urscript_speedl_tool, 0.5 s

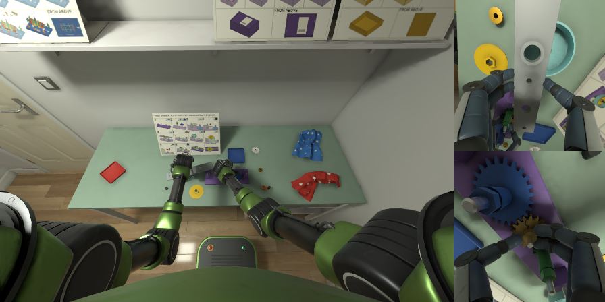R -2 970 433, 0 100 0, -43 0 -90, 15, tips 0 -19 128, 12 15 130, -12 12 130. L -221 895 432, 0 100 -1, -29 1 96, 42, tips 0 29 145, 12 -30 146, -12 -30 146. Base. Head 0 57. Camera 1796, 0 84 54, 100 0 0

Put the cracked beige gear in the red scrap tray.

speedl(in_tool([0.000, 0.000, -0.071, 0.00, 0.00, 0.00]), a=5) # right
rq_move(255) # right
set_thumb([0.000, 0.002, -0.002]) # right
set_index([0.000, -0.003, -0.001]) # right
set_middle([0.000, -0.002, -0.002]) # right
speedl(in_tool([0.000, 0.000, 0.000, 0.00, 0.00, 0.00]), a=5) # left
rq_move(199) # left
set_thumb([0.000, 0.000, 0.000]) # left
set_index([0.000, 0.000, 0.000]) # left
set_middle([0.000, 0.000, 0.000]) # left
set_base([0.000, 0.000, 0.000])
set_head([0.00, 0.00])
